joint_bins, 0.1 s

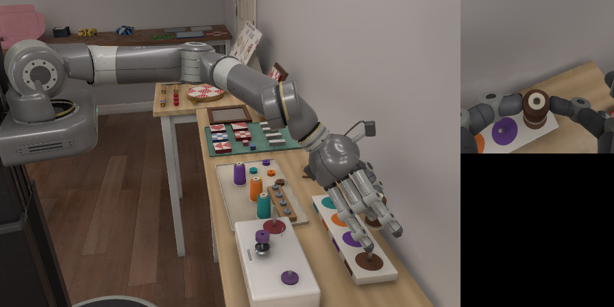R joints -15 96 -90 98 113 72 14, 693 -438 1019, 58 -42 -69, -59 -81 0, 28, tips 0 -28 157, 30 95 176, 0 23 159, -30 96 176. Torso joints 867. Base. Camera 241 -997 1485, 23 86 -46, 96 -28 -4

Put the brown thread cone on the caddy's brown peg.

129 131 131 126 133 125 127 21 128 128 128 128 128 128 128 128 128 128 128 128 128 128 128 128
